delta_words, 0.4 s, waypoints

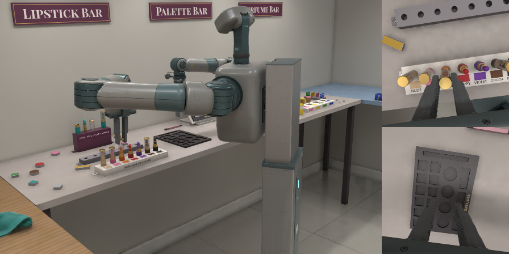R -68 484 2069, 0 100 0, 75 0 66, 36. L -321 501 1667, -8 99 9, 74 0 67, 24. Base. Camera 622, -1 26 97, 100 3 0

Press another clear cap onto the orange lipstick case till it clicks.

R right 0 tipaway 0 L right 2 down 18 near 2 tipaway 0 close 23 B500500500
